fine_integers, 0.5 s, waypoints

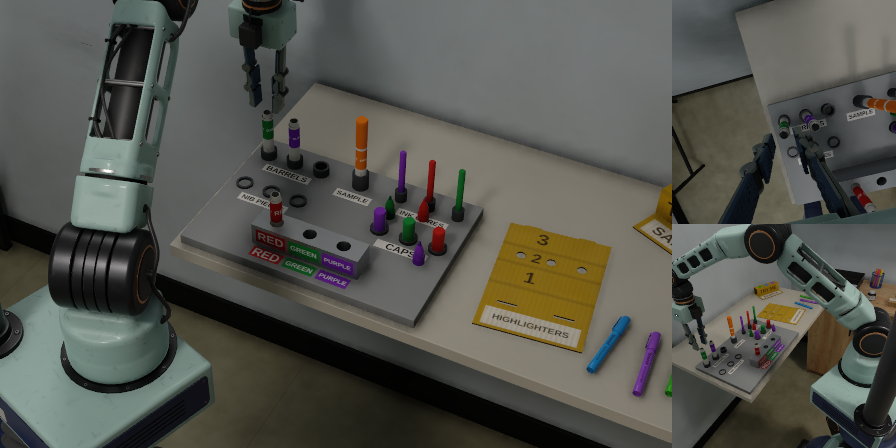R 558 301 148, 1 0 -100, 32 -95 0, 31. Base. Camera -453 -878 1270, 52 52 -67, 71 -70 0
55807,30069,14825,-30991,-5072,-142,3100,0,0,0

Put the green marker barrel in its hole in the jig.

55837,30004,10821,-30979,-5073,-139,3099,-3,10,0
